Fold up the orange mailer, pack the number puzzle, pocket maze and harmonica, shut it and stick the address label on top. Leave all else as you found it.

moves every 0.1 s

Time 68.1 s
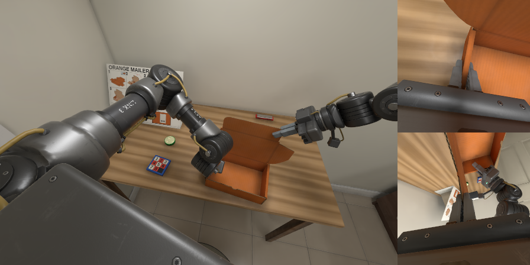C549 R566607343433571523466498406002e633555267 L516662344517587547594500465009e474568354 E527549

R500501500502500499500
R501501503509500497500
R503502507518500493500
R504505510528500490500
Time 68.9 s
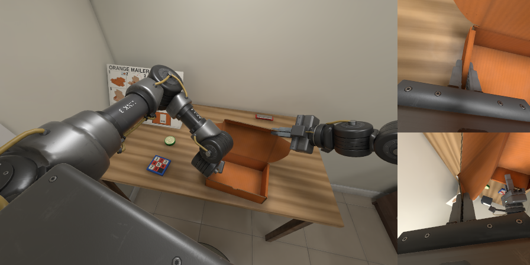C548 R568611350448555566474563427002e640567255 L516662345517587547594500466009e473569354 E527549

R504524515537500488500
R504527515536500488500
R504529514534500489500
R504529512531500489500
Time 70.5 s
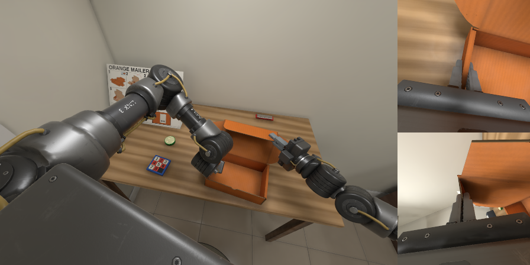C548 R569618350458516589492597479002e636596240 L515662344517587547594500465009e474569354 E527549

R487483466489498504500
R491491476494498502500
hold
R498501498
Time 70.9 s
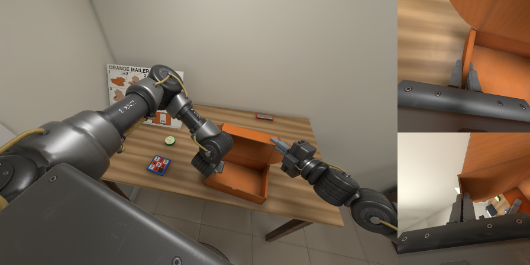C548 R566614342457521588490596472002e640591236 L516662344517587547594500466009e474569354 E527549

hold
hold
L501500501500500500513
hold
hold
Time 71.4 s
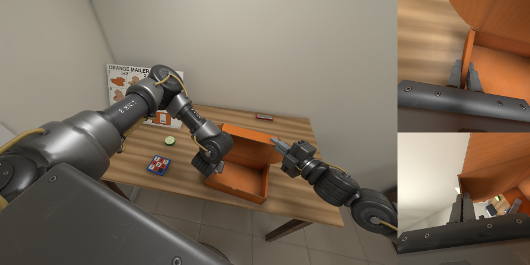C548 R566614342457521588490596473002e640591236 L516662344517587547594500466019e474569354 E527549

R499502500
hold
hold
L499487496e512482499
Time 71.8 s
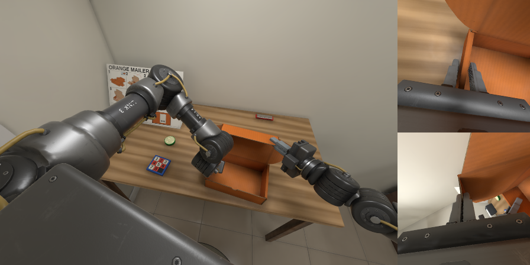C548 R566614342456521587490596473002e640591236 L516662344517587547594500466022e474568354 E527549

L497463489500499500500e534448493
L493453489495496496500e518429499
L486462496486492489500e456447516
L481477505478488482500e395479527
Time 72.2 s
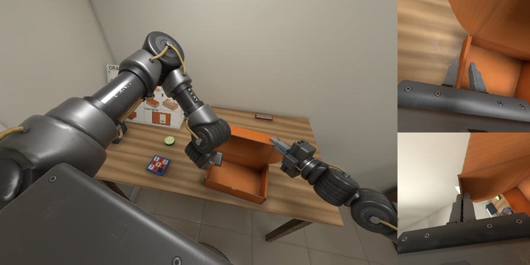C548 R565614342456520587489596473002e639592237 L511647342522590539596489473022e474549356 E527549

L477483511473487477500e363497521
Re501497502 L477484514472487475500e359507502
L479482514471486473500e365514485
L480478515469485471500e377518469
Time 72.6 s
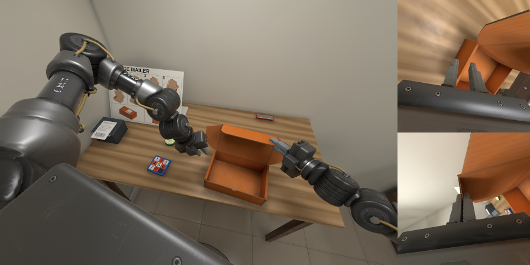C549 R566615342456521587490596472002e641591236 L505641346547588511588453502022e425550358 E527549

L478477517467483470500e396518461
L480479523465480473500e427515465
L486483527464478479500
L497490529463477487500
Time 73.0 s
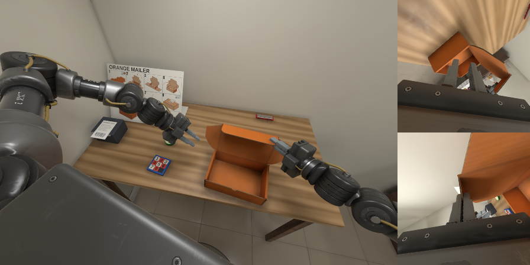C549 R566614342456521587490596472002e641590236 L499633354571570492566439544022e396555346 E527549

L504495530461476494500
L508496530461476497500
L507497530461476498500
L506497530462476498500
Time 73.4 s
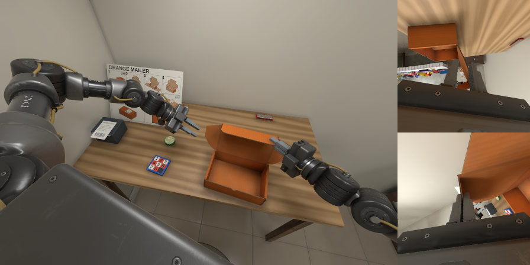C549 R565614342456520587490596472002e640591236 L500631365579559483541471587022e396559347 E527549

L506497530463477498500
L507497530464477498500e510514503
L509498527468479498500e511512504
L517500515480487499500e514511505
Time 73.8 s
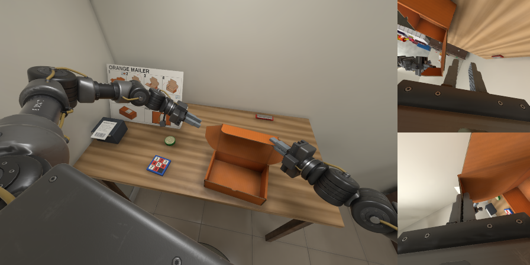C549 R566615342456521587490596472002e641591236 L503631377586548482512517598022e401565349 E527549

L523502502492494500500
L528502491
L525502487500500500509
L514500485
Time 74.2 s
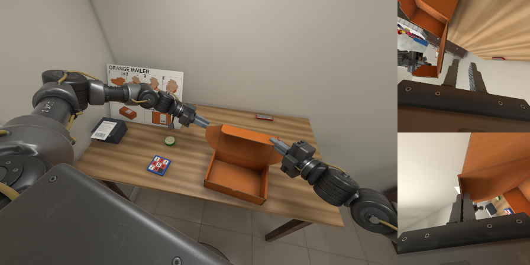C549 R565615342456520587490596472002e640591236 L513632375587546482507524597022e406568351 E527549

L503498485500501500525
L498497485500503499500
L501496484500506498523
L506496483500508498500
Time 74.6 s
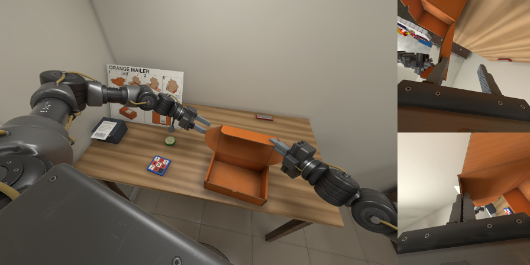C549 R566615342455521587490596472002e641591236 L513631369586545478512524596060e405569350 E527549

L512496481499509498508
L518496480499510498500
L522497479499510497496
L526497481499510497500e527501511
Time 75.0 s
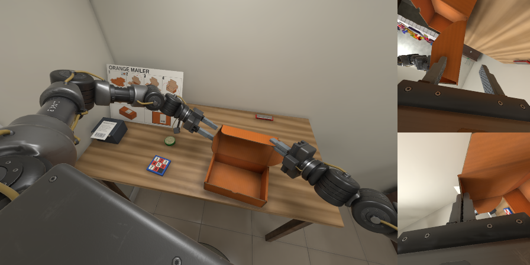C549 R566615342455521587490595472002e641590236 L520630361584542466525524594064e410569352 E527549

L528498483499510498480e527501509
L528498487e525501508
L526500490500502499484
L521500494
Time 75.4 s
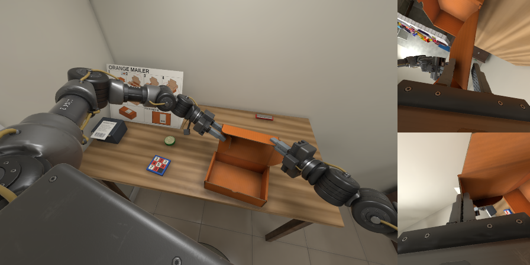C549 R566615342456521587490595472002e640590236 L530629356582541460533524591033e419570355 E527549

L515501498500500500480
L511501503
L507502507500500500481
L505502508
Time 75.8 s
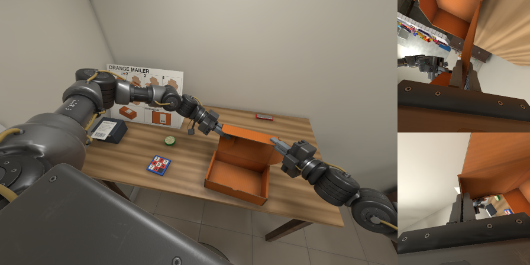C548 R566615342456521588490596472002e641591236 L533629357582540459534525591008e424571356 E527549

L504503508
hold
hold
hold
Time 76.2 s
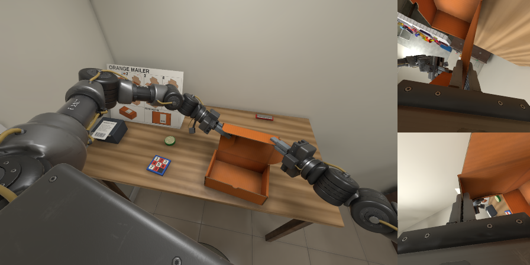C548 R566615342458521588490596473002e640591237 L534629358581540457535525590007e426571357 E527549

R497500498498498501523
R497499499492498503500
R499496497487498505500
R511491483489498504500
